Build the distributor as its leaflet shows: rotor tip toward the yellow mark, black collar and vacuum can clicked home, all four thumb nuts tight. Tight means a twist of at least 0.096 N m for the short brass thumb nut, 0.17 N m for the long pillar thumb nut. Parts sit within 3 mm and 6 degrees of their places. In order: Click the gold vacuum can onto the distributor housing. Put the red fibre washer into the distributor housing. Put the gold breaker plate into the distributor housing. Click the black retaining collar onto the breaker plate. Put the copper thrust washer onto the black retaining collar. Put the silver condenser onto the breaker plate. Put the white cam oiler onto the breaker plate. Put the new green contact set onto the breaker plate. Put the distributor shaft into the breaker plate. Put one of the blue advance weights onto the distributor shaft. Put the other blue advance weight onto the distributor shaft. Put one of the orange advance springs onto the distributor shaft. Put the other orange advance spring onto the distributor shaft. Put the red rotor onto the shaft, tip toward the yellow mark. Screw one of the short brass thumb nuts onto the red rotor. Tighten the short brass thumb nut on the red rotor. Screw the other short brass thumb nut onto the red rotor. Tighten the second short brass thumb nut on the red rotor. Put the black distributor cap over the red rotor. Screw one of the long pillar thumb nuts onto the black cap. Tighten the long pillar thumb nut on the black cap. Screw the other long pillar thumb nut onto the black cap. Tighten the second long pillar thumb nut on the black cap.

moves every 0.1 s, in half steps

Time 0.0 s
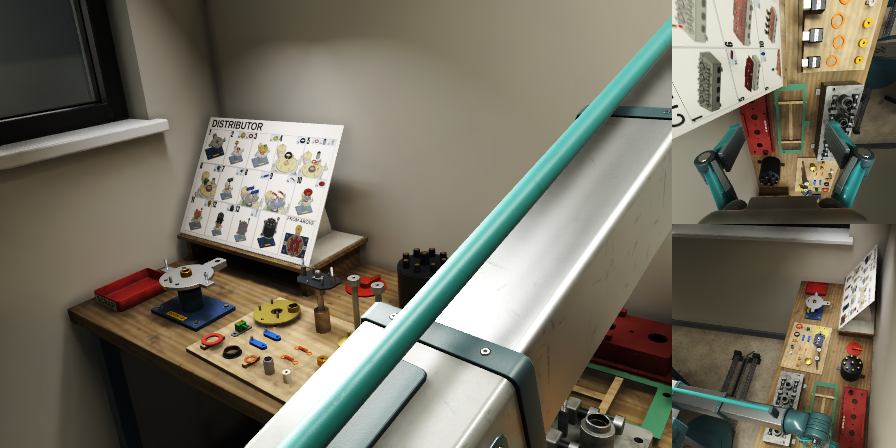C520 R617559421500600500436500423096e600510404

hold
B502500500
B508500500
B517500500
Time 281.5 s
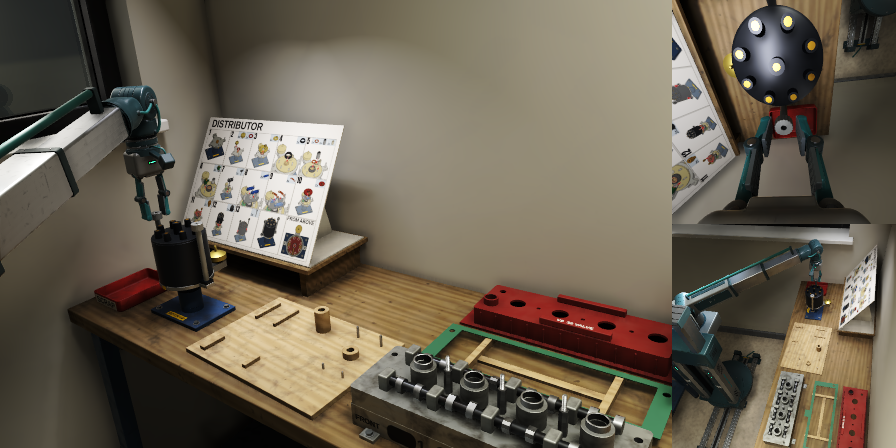C520 R397589545500600500440500420030e393537520

R500500500500338500500
R500500500502338499500
R500500500502338499500
R500500500500338500500
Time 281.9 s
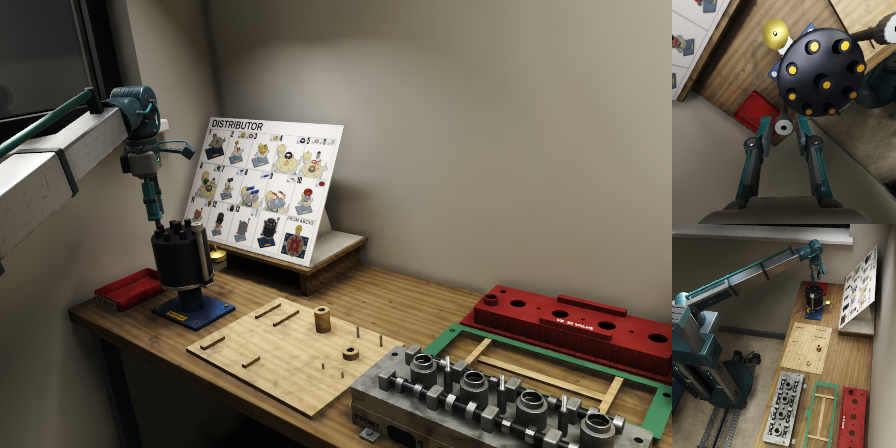C520 R397589545500600500522500402030e393537520

R500500500500336500500
R500500500500344500485
R500500500500378500500
R500500500500428500500
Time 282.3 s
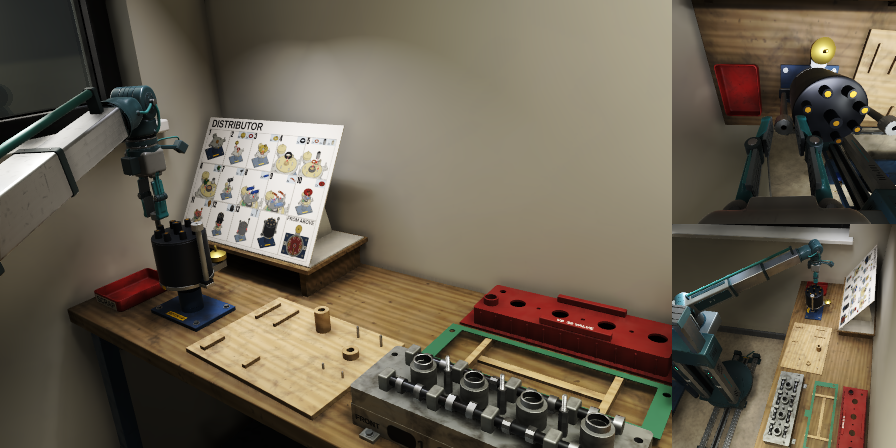C520 R397589545500600500584500445025e393537520

R500502500500508500500
R500502500500578500500
R500504500500628500500
R500504500500652500500
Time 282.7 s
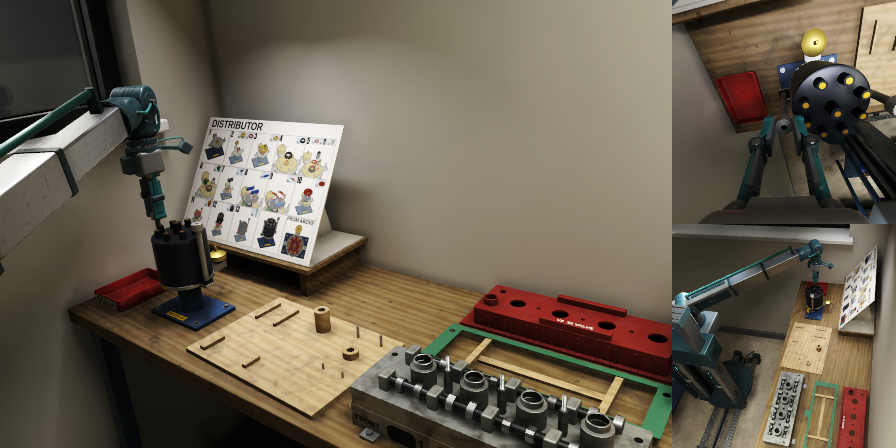C520 R397589545500600500559500419023e393537520

R500506500500660500490
R500506500500664500500
R500506500500666500500
R500506500500666500500
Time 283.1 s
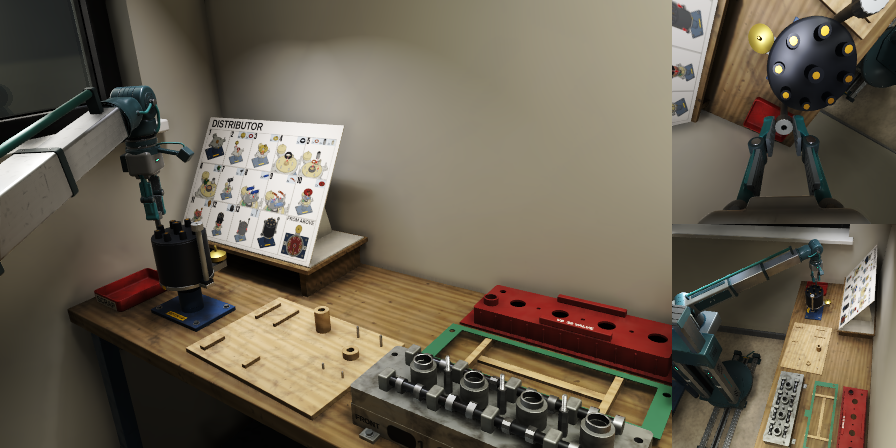C520 R397589545500600500476500403023e393537520

R500506500500666500500
R500506500500664500500
R500506500500664500500
R500506500500664500500
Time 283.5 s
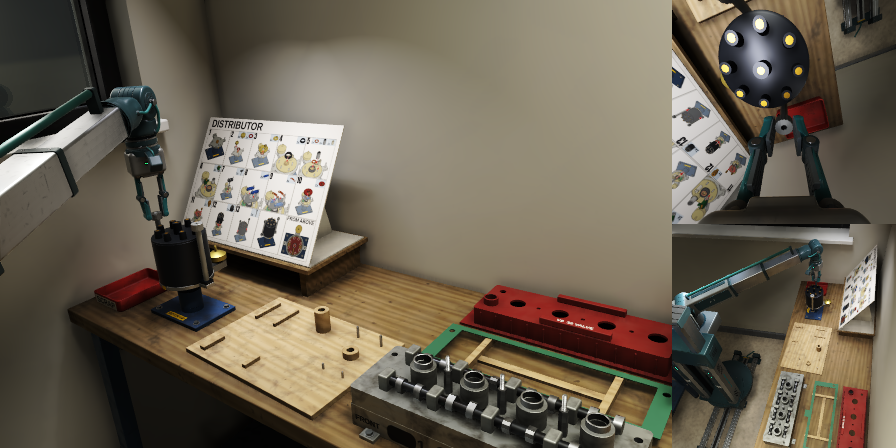C520 R397589545500600500410500456023e393537521

R500506500500666500500
R500506500500666500500
R500506500500666500500
R500506500500666500500
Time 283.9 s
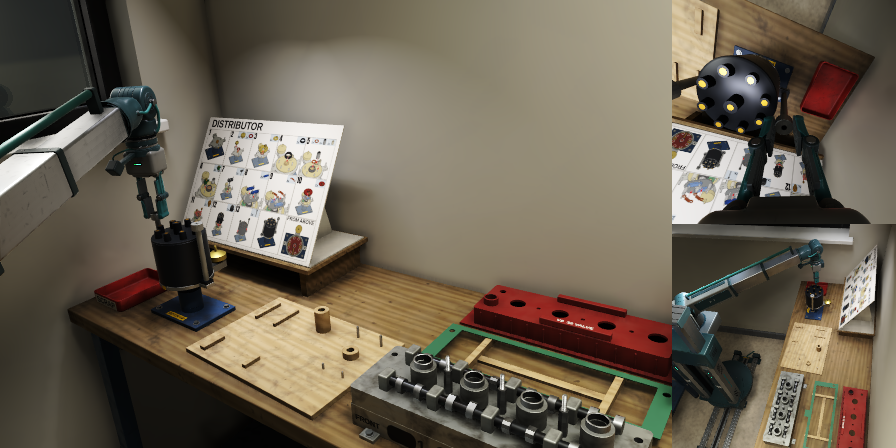C520 R397589545500600500409500542023e393537521

R500506500500666500500
R500506500500664500500
R500506500500664500500
R500506500500664500500
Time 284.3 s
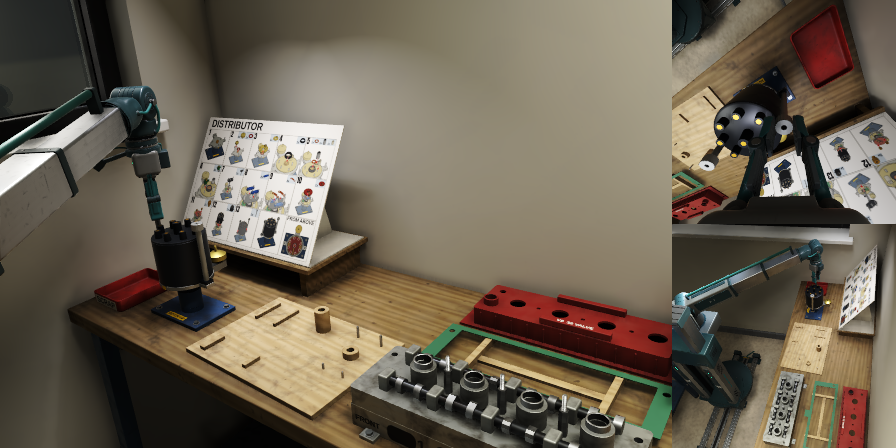C520 R397589545500600500474500597023e393537521

R500506500500666500500
R500506500500666500500
R500506500500666500500
R500506500500664500500
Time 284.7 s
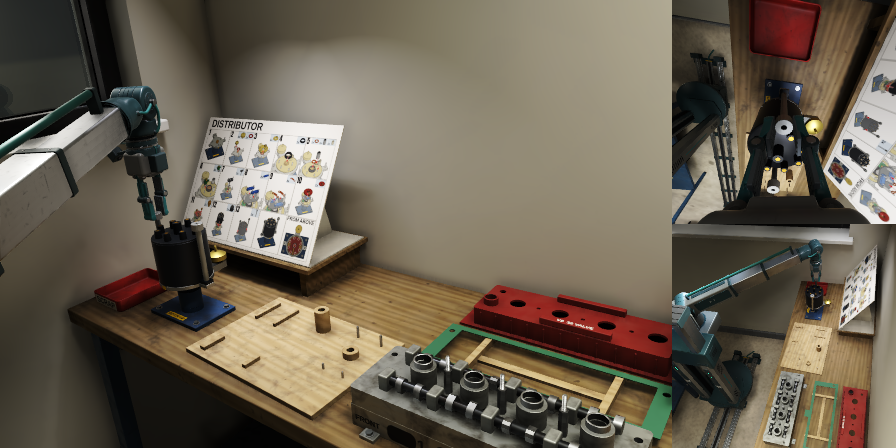C520 R397589545500600500558500582023e393538521

R500506500500664500500
R500506500500658500500
R500506500500618500500
hold
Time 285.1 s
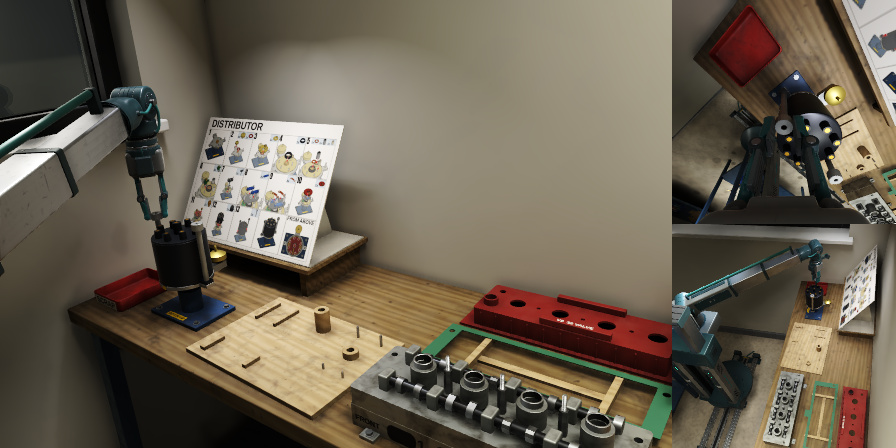C520 R397589545500600500598500519023e393538521

hold
hold
hold
hold
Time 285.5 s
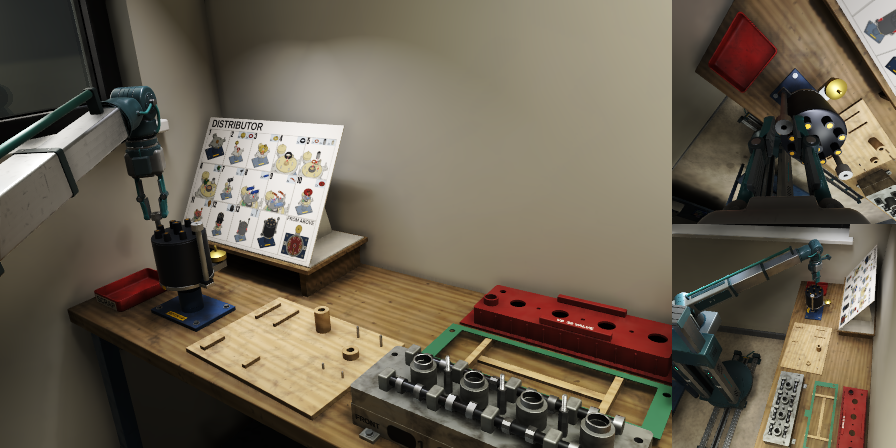C520 R397589545500600500599500511023e393538521

R500504500500454500510
R500502500500406500507
R500500500500368500500
R500500500500350500500
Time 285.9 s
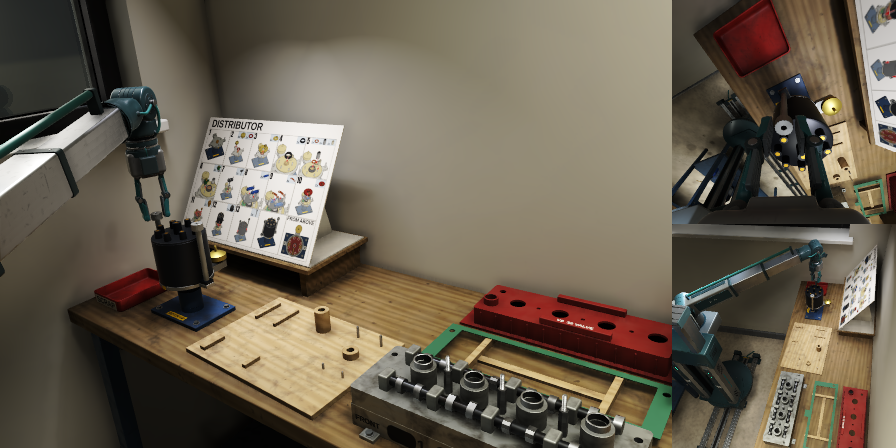C520 R397590545500600500584500554030e393538520

R500500500500346500500
R500500500500344500500
R500500500500344500500
R500500500500342500500
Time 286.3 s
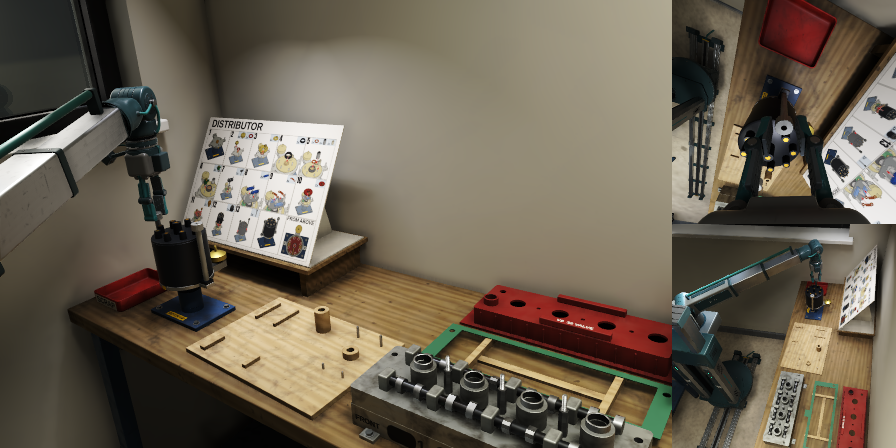C520 R397590545500600500517500599030e393538520

R500500500500342500500
R500500500500342500500
R500500500500344500500
R500500500500344500500
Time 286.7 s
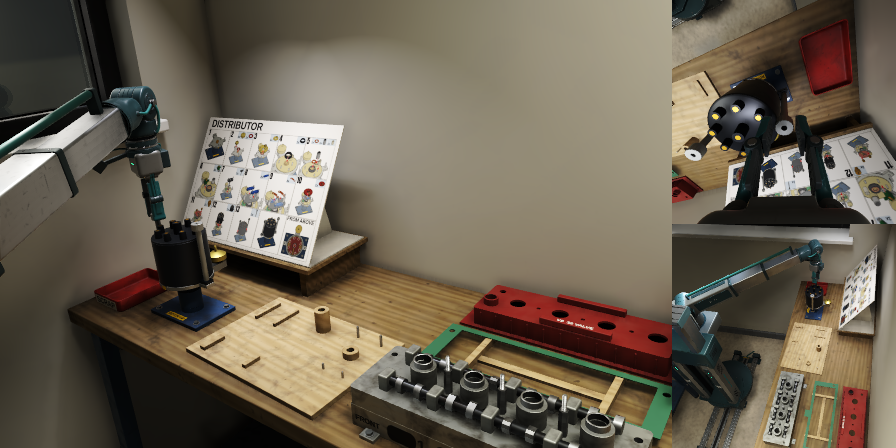C520 R397590545500600500438500578030e393538520

R500500500500344500500
R500500500500342500500
R500500500500342500500
R500500500500342500500
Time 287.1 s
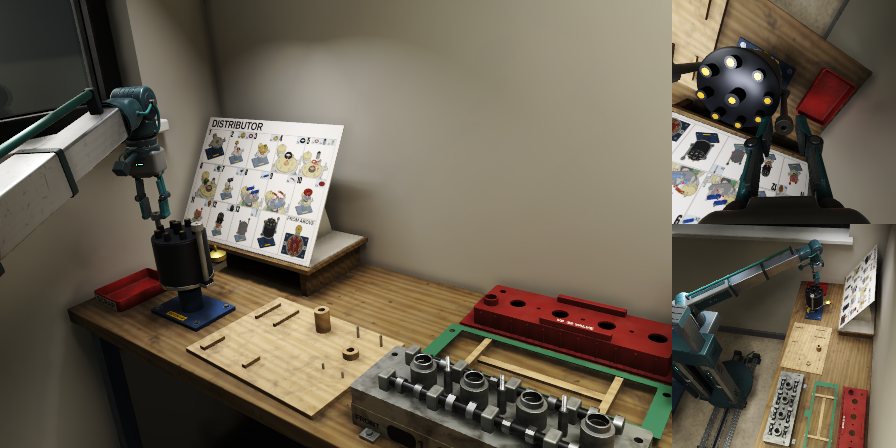C520 R397590545500600500400500506030e393538520

R500500500500344500500
R500500500500344500500
R500500500500344500500
R500500500500342500500
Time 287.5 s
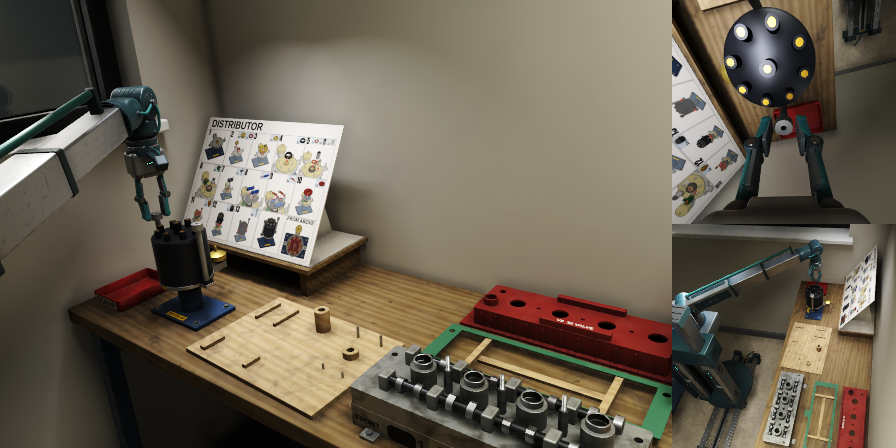C520 R397589545500600500429500430030e393538520

R500500500500342500500
R500500500500350500485
R500500500500390500500
R500500500500436500500
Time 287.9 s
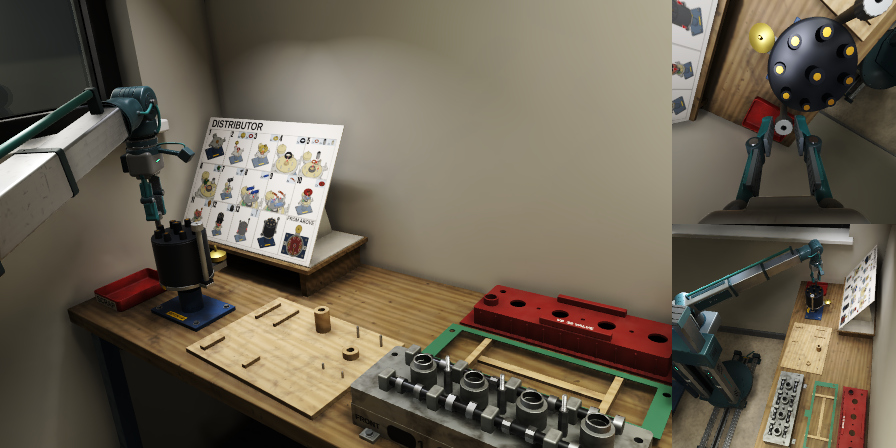C520 R397589545500600500494500400024e393537520

hold
R500500500500490500500
hold
R500500500500506500500
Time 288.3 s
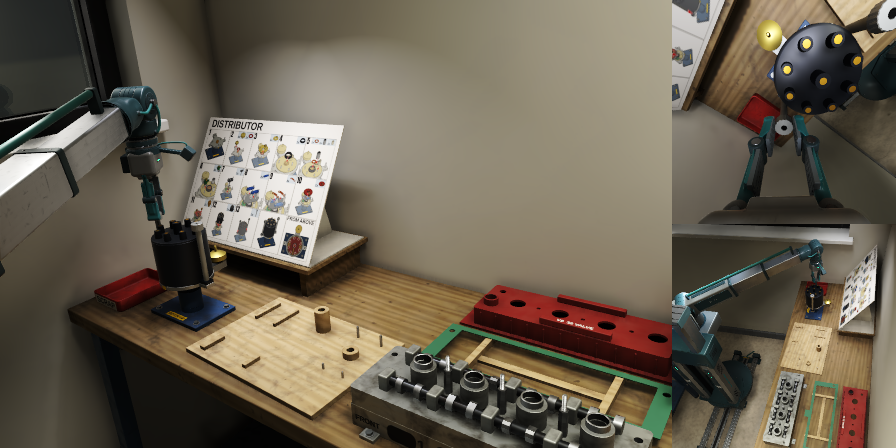C520 R397589545500600500502500400023e393537521

R500502500500546500500
R500504500500592500500
R500504500500630500500
R500506500500648500500
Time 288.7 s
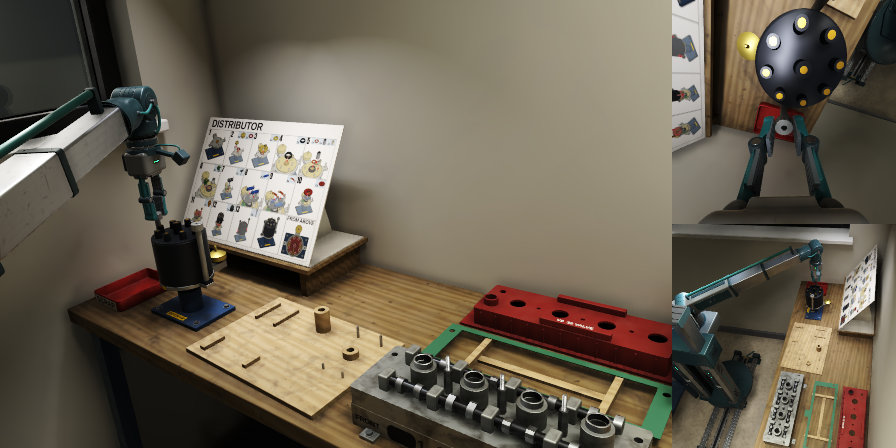C520 R397589545500600500457500410023e393538521

R500506500500654500500
R500508500500656500500
R500508500499656498500
R500508500499658498500
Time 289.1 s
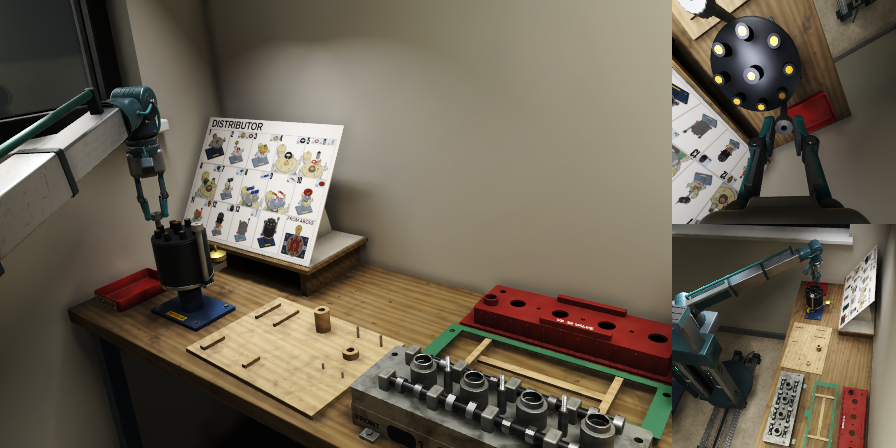C520 R397590545500600500404500471023e393538520

R500508500500658500500
R500508500500658500500
R500508500500658500500
R500508500500658500500
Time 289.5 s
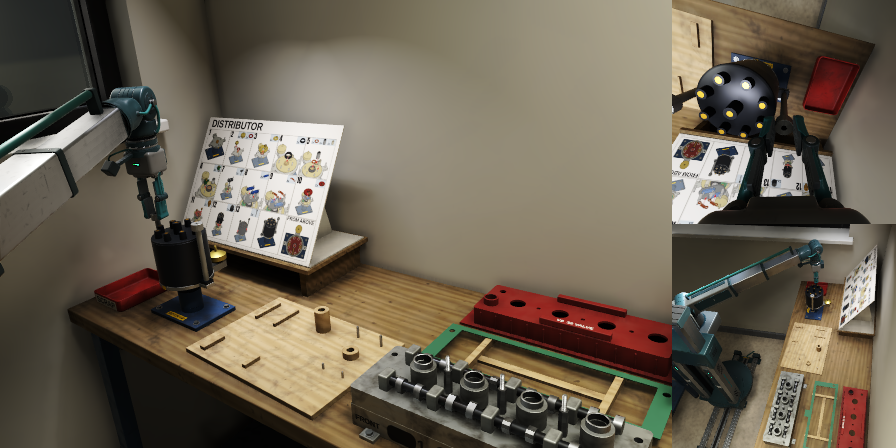C520 R397590545500600500415500552023e393538520

R500508500500658500500
R500508500500658500500
R500508500500658500500
R500508500500658500500
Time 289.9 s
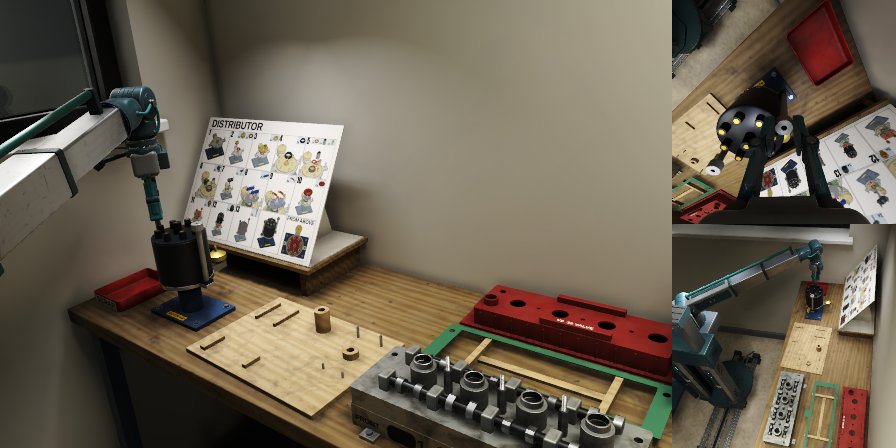C520 R397590545500600500482500598023e393538520

R500508500500658500500
R500508500500658500500
R500508500500656500500
R500508500500658500500
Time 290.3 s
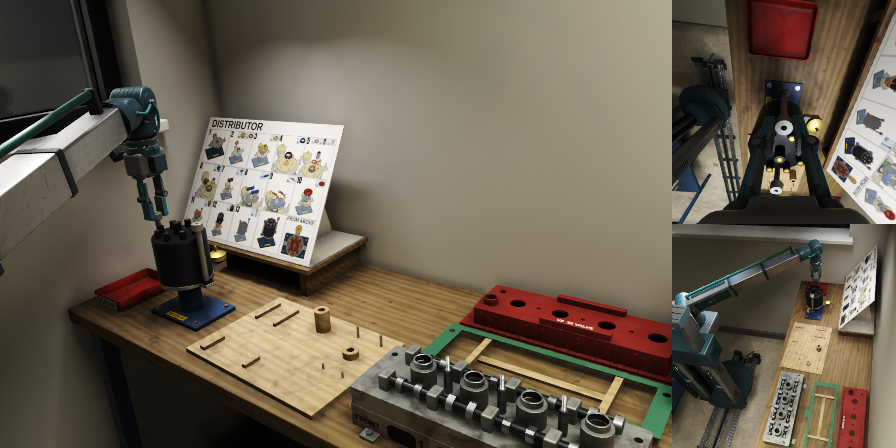C520 R397590545500600500560500580023e393538521

R500508500500658500500
R500506500500652500500
R500504500500612500500
R500504500500568500500
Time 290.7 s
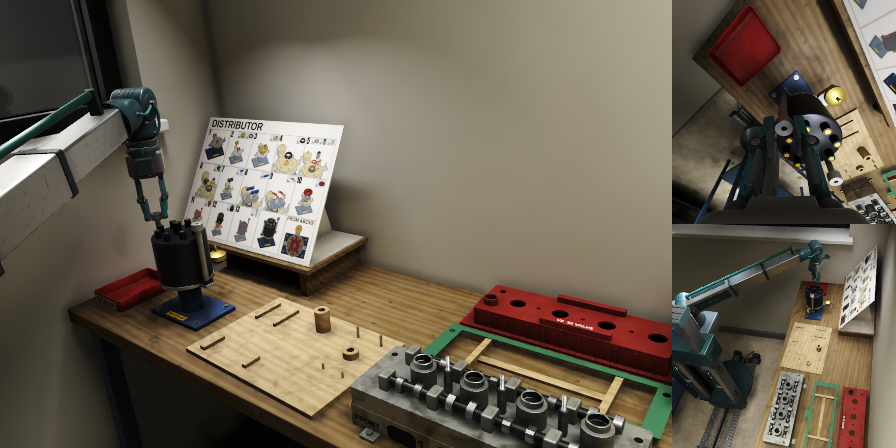C520 R397590545500600500598500519023e393538521

hold
hold
hold
hold
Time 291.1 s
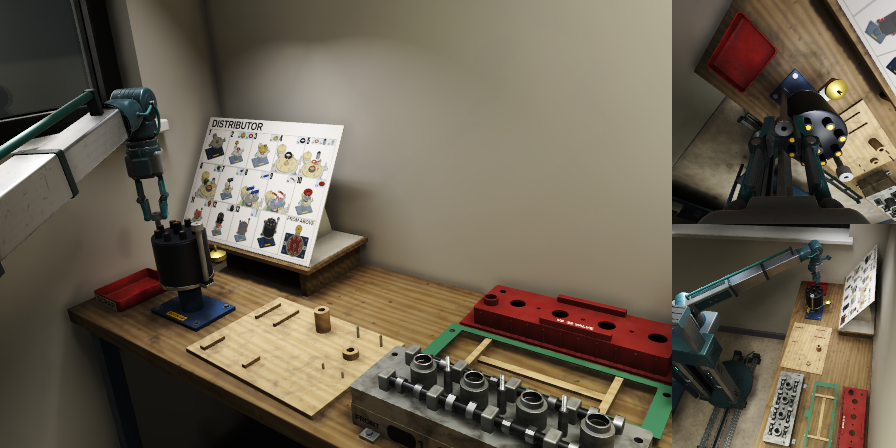C520 R397590545500600500599500511023e393538521

R500502500500502500510
R500502500500500500508
hold
R500502500500500500500
hold
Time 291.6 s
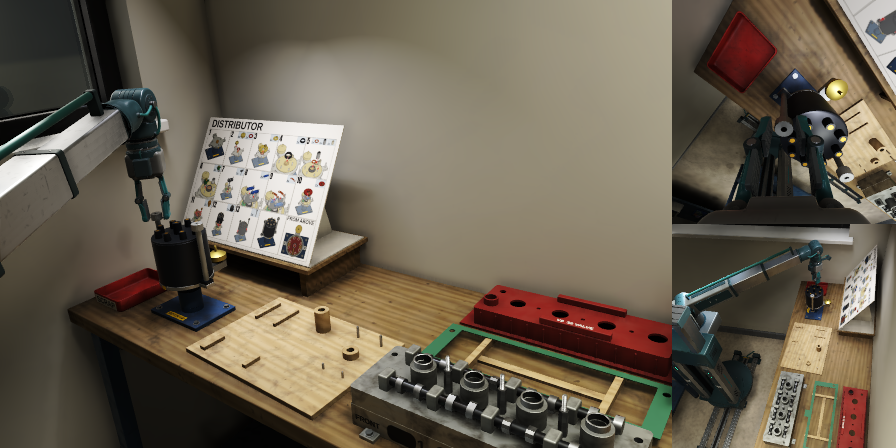C520 R397590545500600500599500511031e393538520

hold
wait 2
R499486496
R494470487500500500513
R485446462
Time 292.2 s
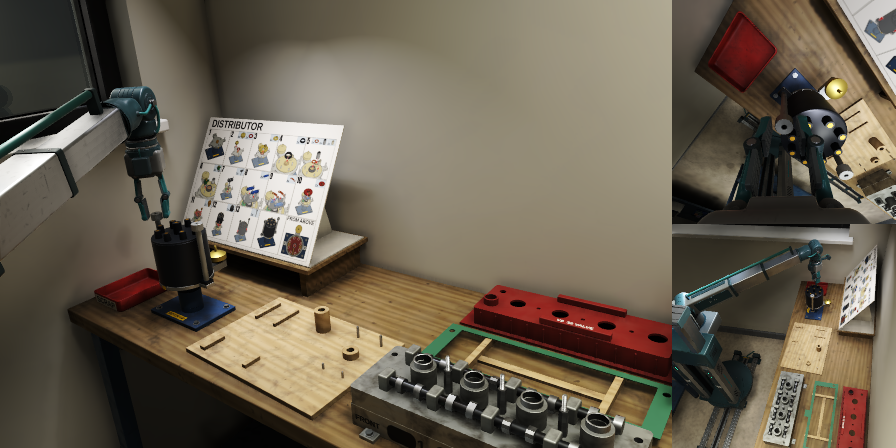C520 R397589544500600500599500511031e393537520

R473428436500500500535
R461420407
R453424389500500500526
R450432379
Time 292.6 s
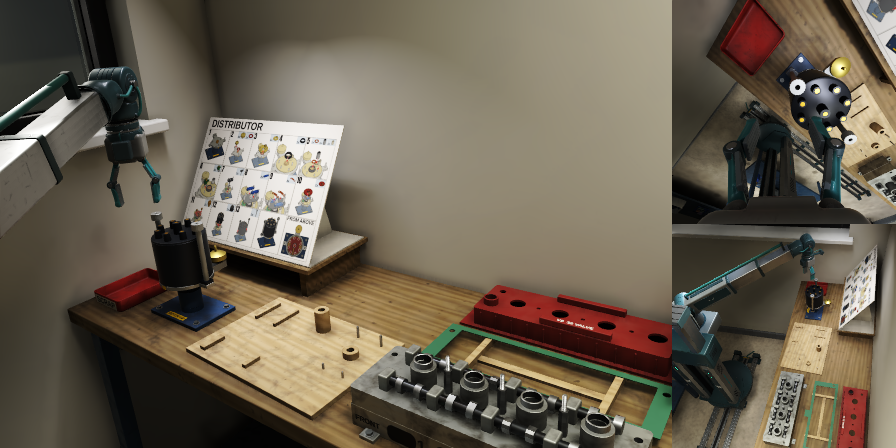C520 R392578532500600500599500511070e388527508

R451444381
R461464401
R471482427
R483496459
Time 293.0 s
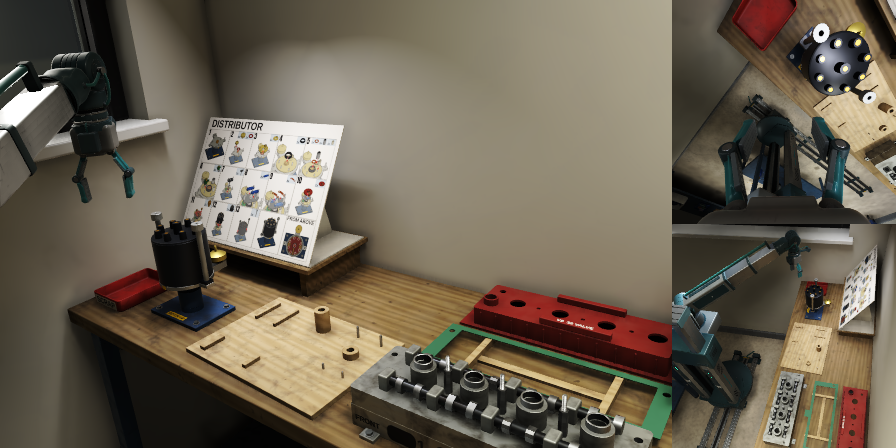C520 R385570516500600500599500511070e382522492

R490500480
hold
hold
hold
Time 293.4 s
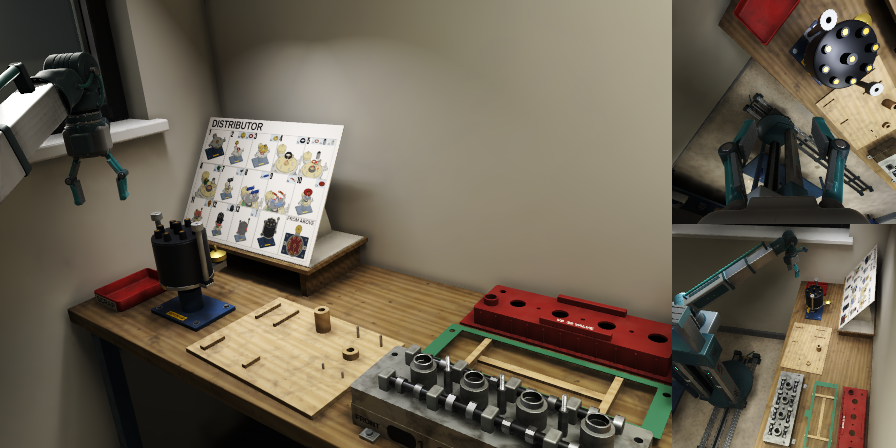C520 R384570513500600500599500511070e381522490

hold
R502496506500492500500
R506492513500480500494
R512490529500458500500
R520494544500436500479
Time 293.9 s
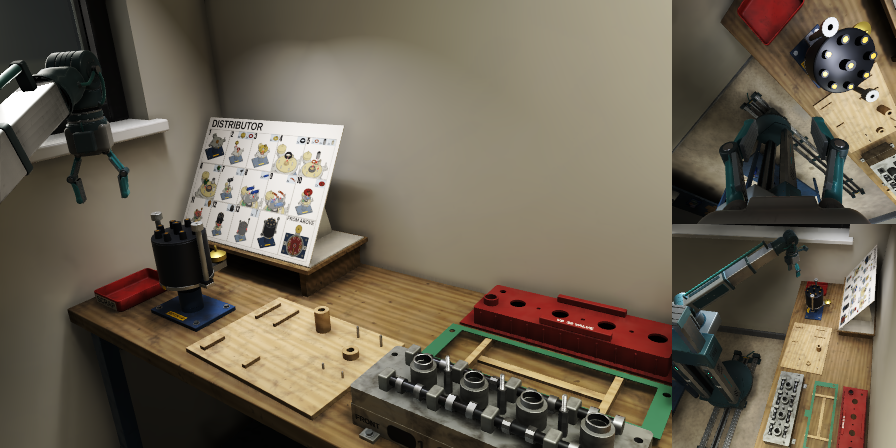C520 R385570515500600500598500519065e382521491

R526502563500410500500
R532510576500392500480
R534516584500380500500
R537524587500374500489
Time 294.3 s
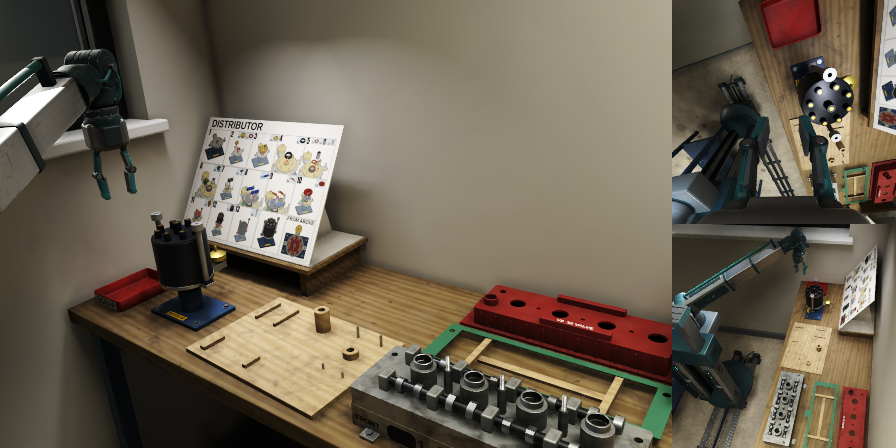C520 R389570525500600500575500566033e385521502

R537532587500370500500
R536540586500372500500
R532550579500382500500
R527556567500400500500
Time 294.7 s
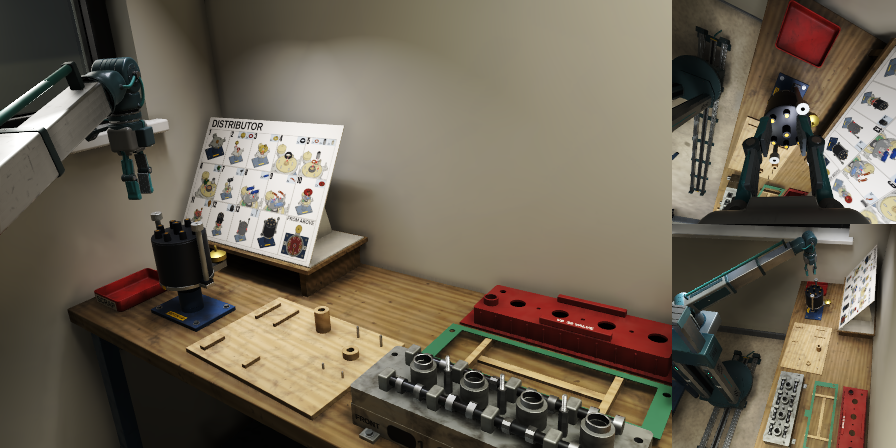C520 R395576539500600500517500598032e391526515

R518554545500430500500
R512546526
R506530510500482500500
hold
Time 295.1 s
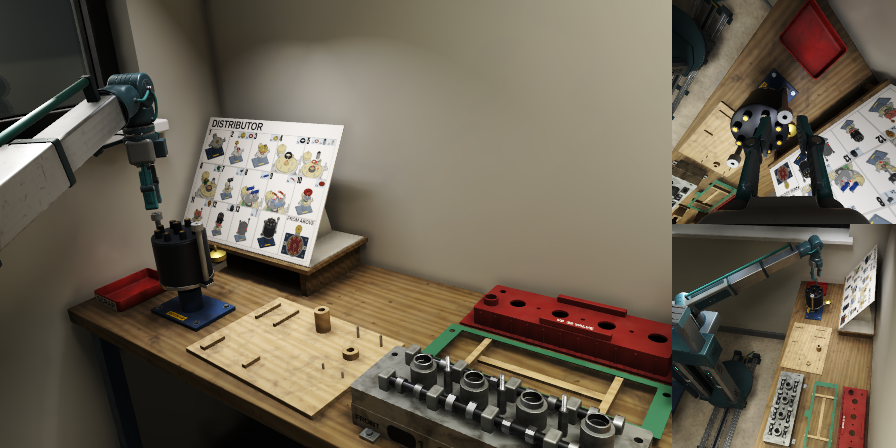C520 R397583544500600499487501599032e393532521

hold
hold
hold
R500510500
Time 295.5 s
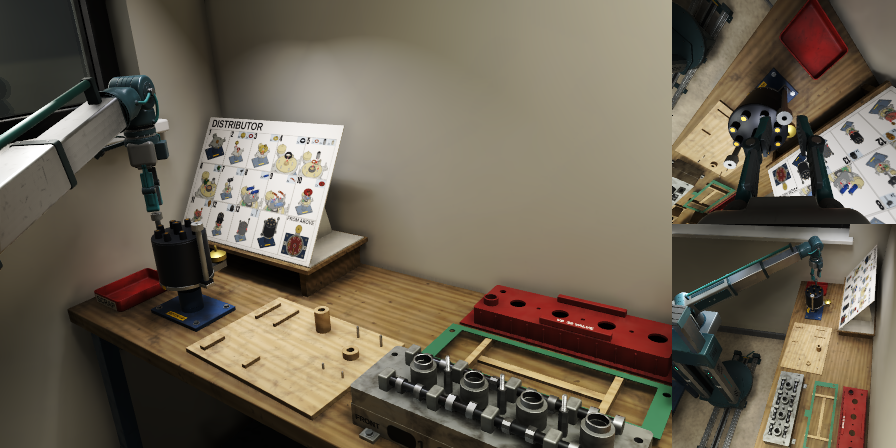C520 R397584545500600500486500599032e393533521

R498520501500500500497
R498530501
R499532498500500500483
R499524498
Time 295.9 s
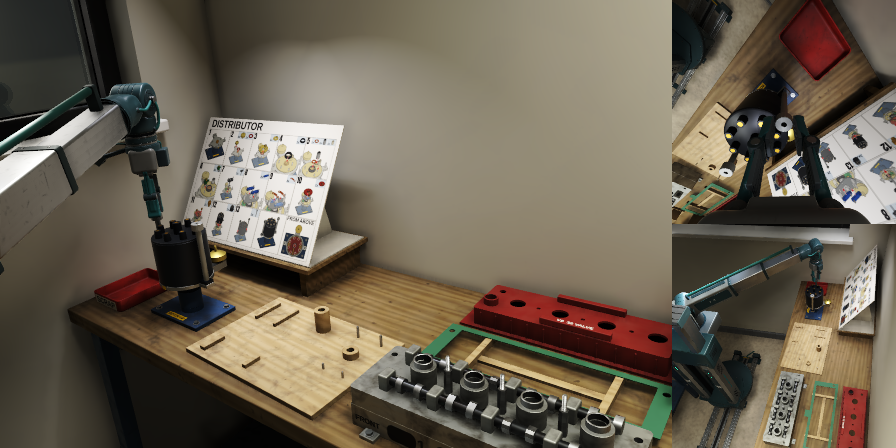C520 R397588545500600500486500599024e393536521

hold
R500512500500500500500
hold
R500512500500500500490
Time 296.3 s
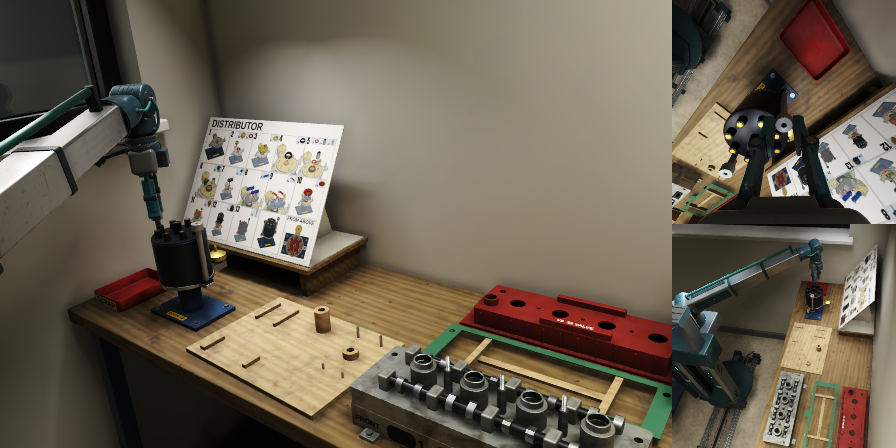C520 R397588545500600500486500599023e393537521

R500512500500508500500
R500512500500544500500
R500514500500588500500
R500514500500624500500
